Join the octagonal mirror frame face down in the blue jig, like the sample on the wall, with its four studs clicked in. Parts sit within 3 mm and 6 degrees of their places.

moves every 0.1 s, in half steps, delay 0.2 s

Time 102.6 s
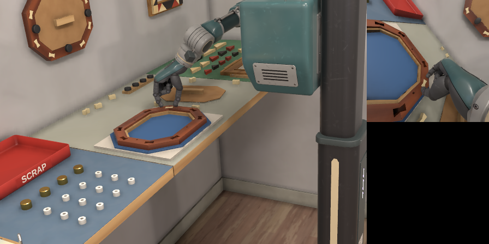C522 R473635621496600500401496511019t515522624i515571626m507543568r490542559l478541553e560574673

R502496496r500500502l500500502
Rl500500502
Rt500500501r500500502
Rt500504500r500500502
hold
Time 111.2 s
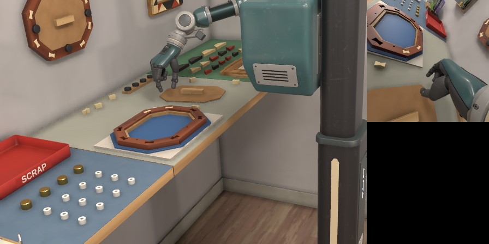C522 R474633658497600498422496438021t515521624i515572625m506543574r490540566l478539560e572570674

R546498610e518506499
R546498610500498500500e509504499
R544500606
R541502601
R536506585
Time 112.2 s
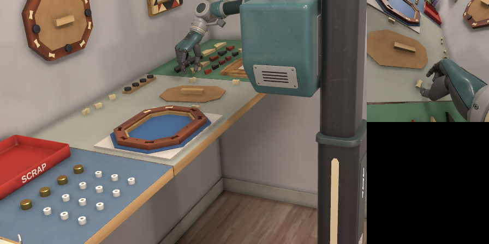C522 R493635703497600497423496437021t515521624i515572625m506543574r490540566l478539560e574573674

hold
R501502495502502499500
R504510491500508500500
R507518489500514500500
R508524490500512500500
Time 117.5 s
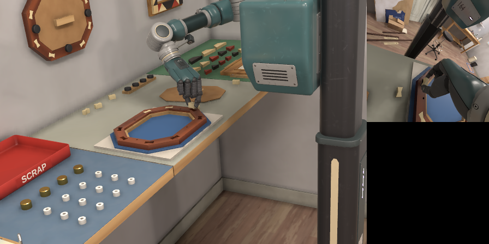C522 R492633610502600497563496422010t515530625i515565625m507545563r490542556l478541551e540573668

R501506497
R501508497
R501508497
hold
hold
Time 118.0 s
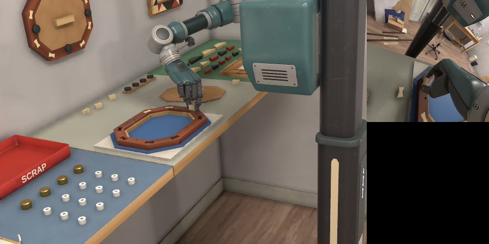C522 R492635610503600498562496422009t515530625i515565625m507545563r490542556l478541551e540574668

hold
hold
Rt500504499i501496499
R501502497t501500500i500499500
Rt500499500i500501500
Rt500498500i500501500
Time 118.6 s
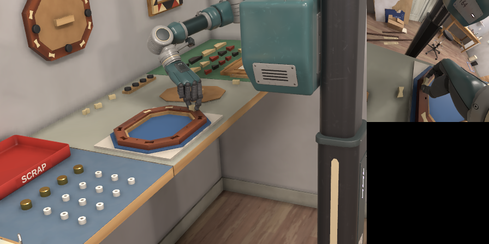C522 R492636610503600498562497422010t516530625i515566625m507545563r490542556l478541551e540575668

Rt500497500i500502500
Rt500496500i500502500
Rt499492500i500505500m500499504r500500503l500499503
Rt499491500i500504500m500499506r500499504
Rt499491500i500501500m500500506r500497505l501498506
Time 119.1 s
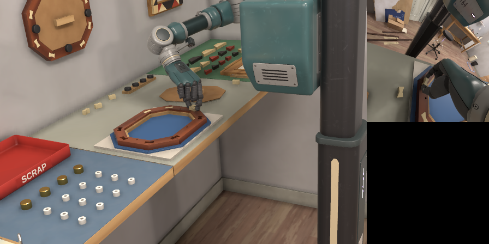C522 R492636610503600498562497422014t516528624i515569625m507545564r490542557l478541551e540575668

Rt499493501m500500506r500499505l500499504
R499500498t500494501i500499500m500499505r500499504l500500503
R499496498r500501503l500500502
Rm500500502r500500502
Rt500501500r500500502l501500502
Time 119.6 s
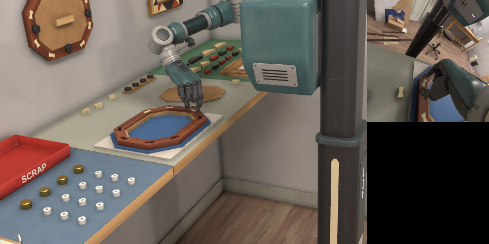C522 R492635610503600498562497422023t515519625i515571625m507543573r490540564l478540558e540574668

Rt500504500
Rl501500501
Rt500503500
R503494501500498500500t500500499i500502500
R501488506500492500500t500499500
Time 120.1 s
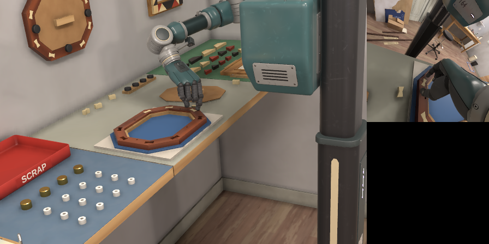C522 R492635610503600498562497422020t515522625i515571625m507544574r490540566l479540559e540574668

R501486518500482500500t500499500i500501500
R503488533500470500500e492488498
R506494545500460500500e492488498
R505502553500456500500e495494499
R504506546500462500500e491498496
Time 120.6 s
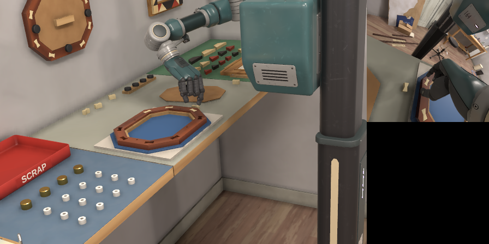C522 R493633618503600498577496436022t515521625i515572625m507544574r490540566l479540559e539572668

R504510530503474501500
R502508515503484501500
R502504503
hold
hold
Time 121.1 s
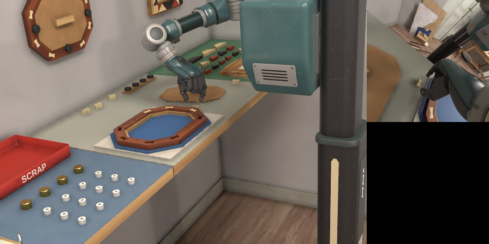C522 R493635625503600499589497455022t515521625i515572625m507544574r490540566l479540559e538572668

hold
R504508502
R506518506
R506526506
R502526503t500504500i500497500
R501522502t500506500i500495500
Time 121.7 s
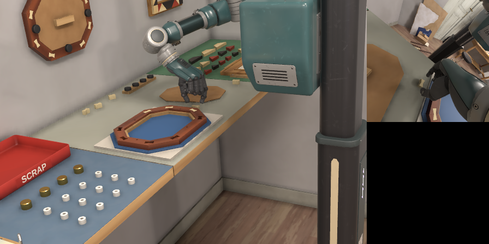C522 R494638627503600499589497455022t515521625i515572625m507544574r490540566l479540559e539574668

R501514497i500495500
R501506497t500505500i500495500
R501502497t500505500i500495500
Ri500495500
Rt500500499i500499500
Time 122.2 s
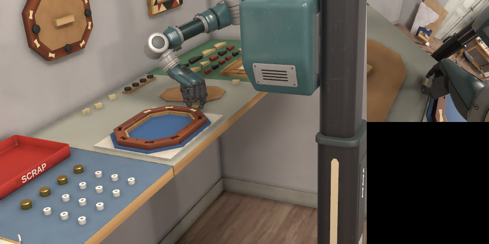C522 R494642627503600499589497455011t515528625i515566626m507544574r490540566l479540559e539575668

Rt500504499i500495499
Rt501509497i501491497m500500497r500500497l500500497
R501498497
R501486497t501509498i502491498m500500497r500500497
R502470496m500500497r500500497l501500498
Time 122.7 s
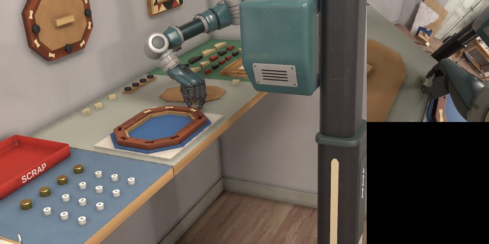C522 R494642627503600499589497455009t515529624i515564625m507544572r490540563l479540557e539575668

R501456490500506500500m500500497l501501498
R502450480500518500500m500500497r500500497l501501498e508476505
R504462463500536500500m500500497r500500497l500500498
R504482444500554500500
R506494431500568500500m500500497r500501497l500500498
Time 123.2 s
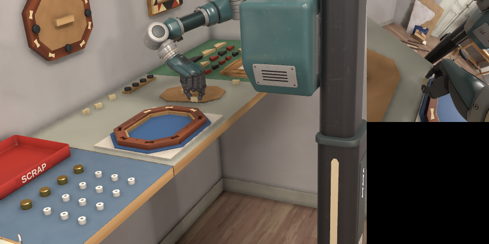C522 R494631622502600498579497439009t515529624i516564626m507544567r490540559l479540554e541571669

R508498423500576500500e542506512
R508500419500580500500e545498513
R508502419498580501500m500501498r499501499l500501499
R506502424498576501500
R506504431498568501500
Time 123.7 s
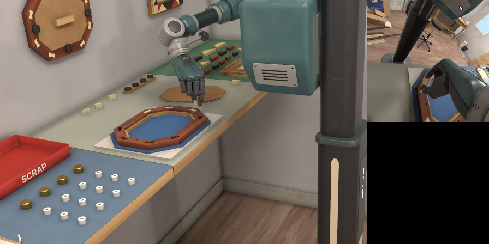C522 R496631602501600498521498402010t515529624i516564626m507545563r490541557l479541552e551572672

R504508449498550501500r500502499l500501499
R504510467498532501500
R501508483
R500504493501504502500
hold
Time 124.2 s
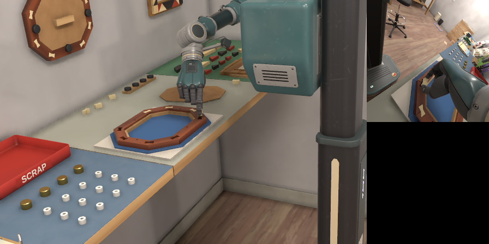C522 R497633593500600497488497401010t515529624i516564626m507545563r490543556l478542551e555572673

hold
R501502497499502498500
R499506498499504498500
R499506498
R501506497500502500500
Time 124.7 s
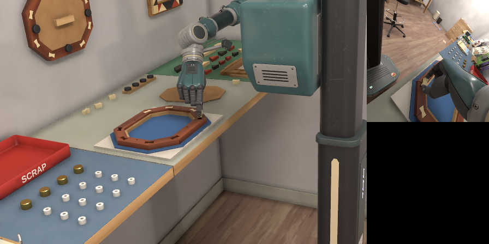C522 R497634593500600497486497401010t515529624i516564626m507545563r490543556l478542551e555573673

R501508497
R501508497e500498500
hold
hold
R501500497
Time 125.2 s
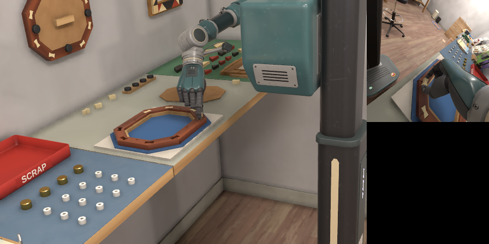C522 R497635593500600497485497401010t515529624i516564626m507545563r490543556l478542551e555573673

hold
Rt501507499i500493498
Rt500502500i500498500
R501500497t500499500i500501500
Rt500499500i500501500
Rt500498500i500502500
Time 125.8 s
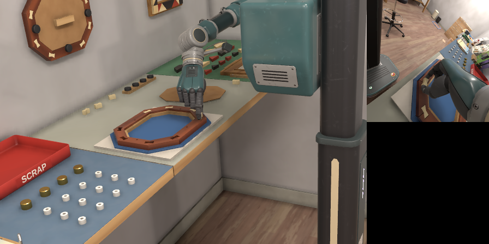C522 R497635593500600497485497401011t515529625i516565626m507545563r490543556l478542551e555573673

Rt500497500i500502500
Rt500494500i500506500m500500502r500499501l500499501
Rt500493500m500499506r500499502
Rt500494500i500503500m500498507r500498506l501498505
Rt500495500m499499507r500499504l501499503
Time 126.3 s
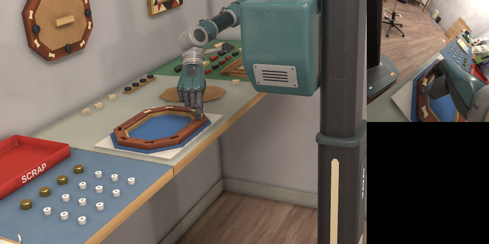C522 R497636593500600497485497401019t515524624i516570626m507545565r490542557l478541551e555573673

Rm499500505r500497504l501498506
R501498497m500500504r500499505
R501496497m500500502l500499504
Rt500501500i499500499m500500502r500501503
Rt500503500
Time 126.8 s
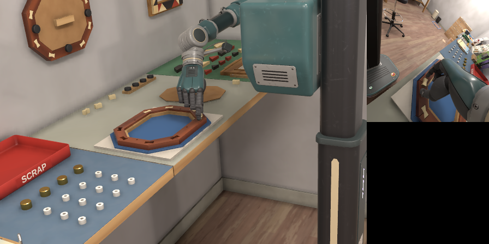C522 R497635593500600497485497401023t515519624i516571626m506543573r490540564l479539558e555573673

Rr500500501
Rt500503500
R501498497t499500500i500501500
R501488497t500499500
R503478501500502500500t500499500
R509478515500510500500
R517484536500522500500
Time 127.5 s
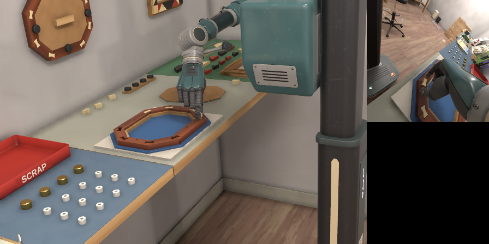C522 R497633593500600497485497401021t515522624i515572625m506543575r490540566l478539559e556572673

R530490566500540500500
R538496591500556500500
R543500605500564500500
R546500610500566500500
R546500612500568500500
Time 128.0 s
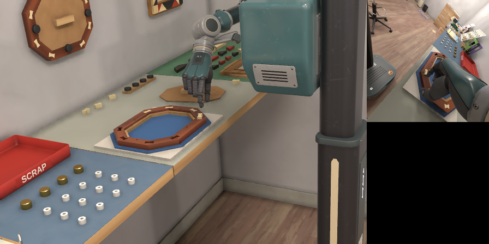C522 R503630610499600497453496412021t515521624i515572625m506543575r490540566l478539559e587570673

R546500612502568499500
R546500612502568499500
R544500613502568499500
R547500614502568499500
R547500614502568499500
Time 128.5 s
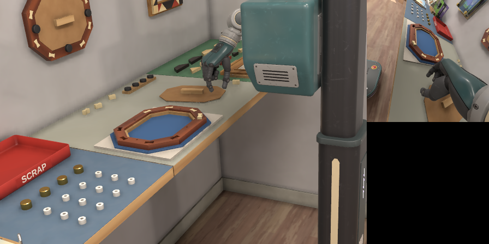C522 R517631644497600498407496463021t515521624i515572625m506543575r490540566l478539559e620567658

R546500612502568499500
R543500612502568499500
R541506606502564499500
R537512594502556499500
R526518568502540499500
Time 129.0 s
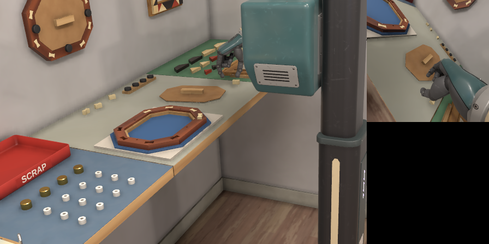C522 R528631672497600500402497519021t515521624i515572625m506543575r490540566l478539559e631564648

R516518542502526499500
R506510518502512499500
R502504503502504499500
hold
hold
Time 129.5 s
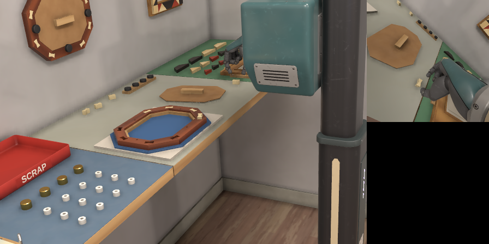C522 R534634686498600502411497545021t515521624i515572625m506543575r490540566l478539559e631563648

R495508491502502499500
R492518486500504500500
R492526486500504500500
R495526491t500503500i500498500
R499522494500502500500t500505500i500496500
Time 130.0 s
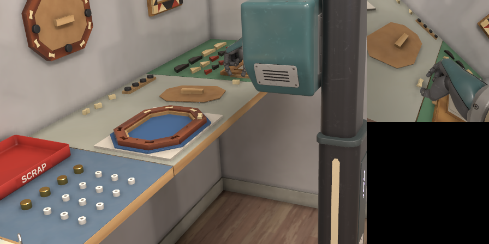C522 R533637685498600502412497547021t515521624i515572625m506543575r490540566l478539559e630564650

R500514496t500505500
Rt500505500i500496500
R499502498t500504500i500496500
Rt500504500i500496500
Rt500504500i500496500
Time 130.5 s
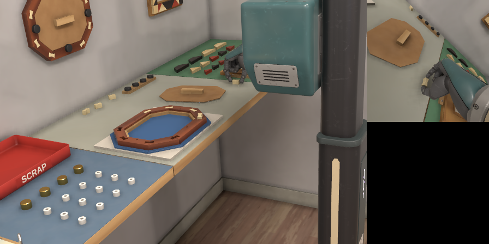C522 R533641684498600502413497548013t515527624i515568625m506543574r490540566l478539559e629564651

Rt500500499i500499500
Rt500504499i500496499m500500499r500500499
R499496498t501508498i501492498m500500497r500500497l501500497
R499486498
R500470496501496502500t500508498i501492498m500500497r500500497
